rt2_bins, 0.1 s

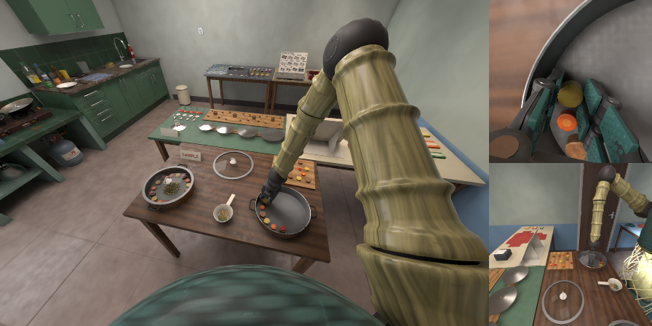R 635 -143 32, 11 13 -99, -62 -76 -17, 28. Camera 133 -4 802, 72 -3 -69, -4 -100 0

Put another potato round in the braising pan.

0 128 128 128 128 128 128 194
